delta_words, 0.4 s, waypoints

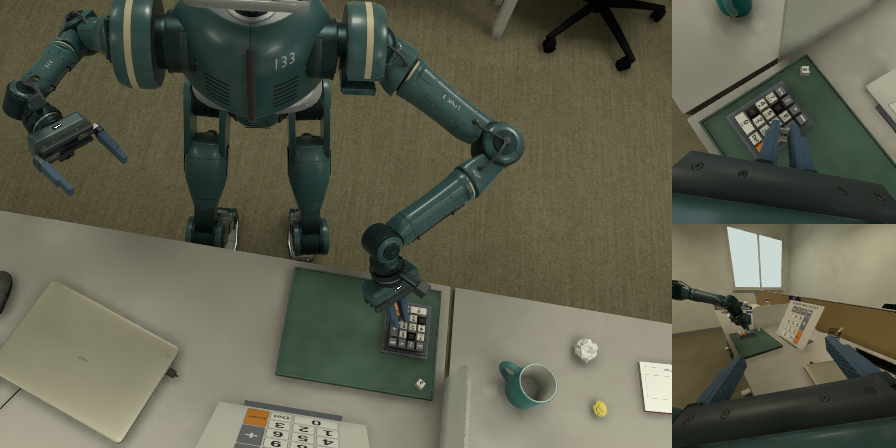R -350 1101 599, 74 7 -67, -64 -25 -73, 110. L 248 1291 390, 29 85 -44, -83 0 -55, 14. Base. Camera 2117, 8 90 42, 100 -9 0

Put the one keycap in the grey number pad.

L right 26 away 3 ccw 18 close 4 B500500500
